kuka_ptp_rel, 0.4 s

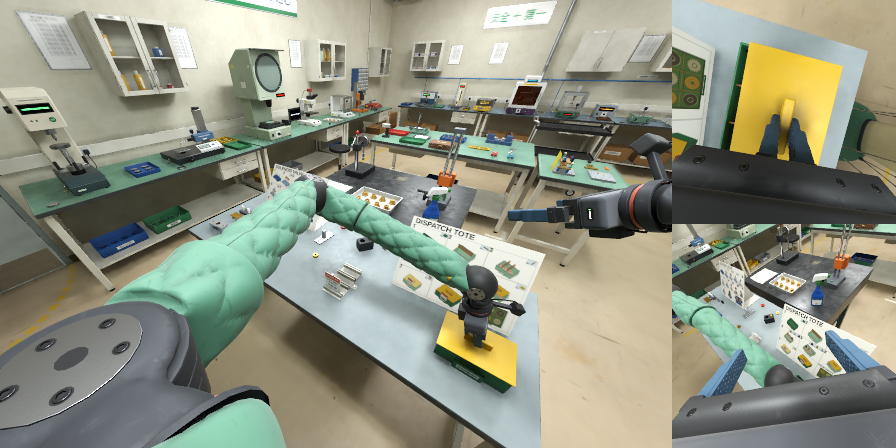R joints 50 29 -26 133 -121 90 17, 673 -63 525, 56 63 -54, 76 -65 4, 110. L joints 82 27 -105 110 -101 56 -5, 646 -90 112, -1 -32 -95, -100 0 1, 13. Torso joints 781. Base. Camera 138 49 757, 67 47 -57, 57 -82 -1

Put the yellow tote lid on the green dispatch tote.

L: PTP_REL {A1 -0.14, A2 -0.68, A3 0.14, A4 -0.44, A5 0.11, A6 0.09, A7 -0.40}
L: GRIP(0.2)
